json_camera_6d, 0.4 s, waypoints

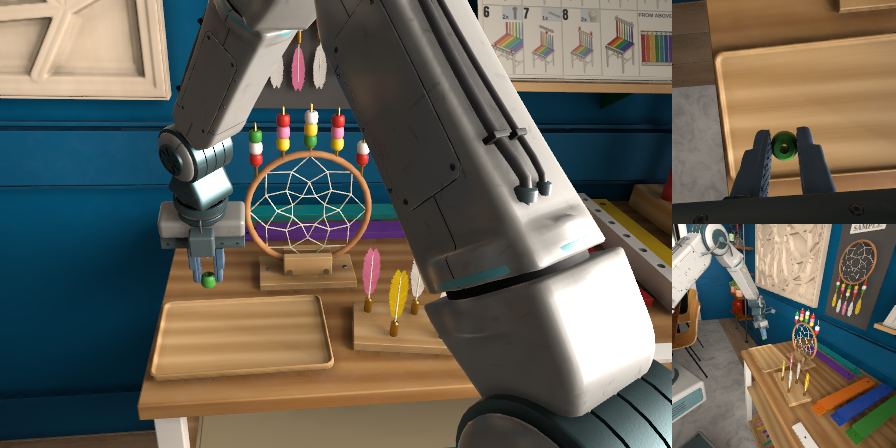R -189 72 809, -9 74 67, 99 -1 15, 19. Base. Camera 590, 5 -88 -48
{"arm": {"position": [-0.189, 0.072, 0.809], "rotation": [-0.118, -0.677, 0.726, 0.989, -0.013, 0.148], "gripper": 0.019}, "base": [0.000, 0.000, 0.000]}

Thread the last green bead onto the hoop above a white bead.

{"arm": {"position": [-0.119, -0.005, 0.822], "rotation": [-0.118, -0.682, 0.722, 0.989, -0.019, 0.144], "gripper": 0.010}, "base": [0.000, 0.000, 0.000]}
